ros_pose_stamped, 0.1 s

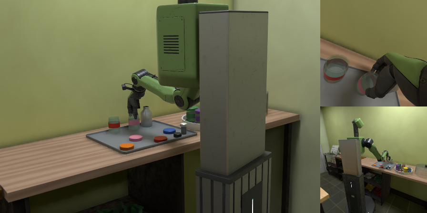R 634 -348 77, 0 0 -100, 86 -52 0, 46, tips 15 15 124, 24 75 125, 6 75 125, -10 40 65. Base. Camera -630 952 496, 63 -75 -21, -77 -64 -3
pose: {position: {x: 0.6338, y: -0.3483, z: 0.0775}, orientation: {x: 0.871, y: 0.491, z: -0.001, w: 0.000}}
gripper: {position: 0.0455}
thumb: {thumb_x: 0.0152, thumb_y: 0.0148, thumb_z: 0.1244}
index: {index_x: 0.0236, index_y: 0.0755, index_z: 0.1253}
middle: {middle_x: 0.0061, middle_y: 0.0752, middle_z: 0.1255}
ring: {ring_x: -0.0098, ring_y: 0.0401, ring_z: 0.0653}
base: {forward: 0.0000, left: 0.0000, turn_left: 0.000}

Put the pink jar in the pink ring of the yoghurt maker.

pose: {position: {x: 0.6338, y: -0.3483, z: 0.0777}, orientation: {x: 0.871, y: 0.491, z: 0.000, w: 0.000}}
gripper: {position: 0.0293}
thumb: {thumb_x: 0.0161, thumb_y: 0.0368, thumb_z: 0.1206}
index: {index_x: 0.0226, index_y: 0.0664, index_z: 0.1233}
middle: {middle_x: 0.0061, middle_y: 0.0662, middle_z: 0.1225}
ring: {ring_x: -0.0098, ring_y: 0.0401, ring_z: 0.0623}
base: {forward: -0.0001, left: 0.0000, turn_left: 0.000}
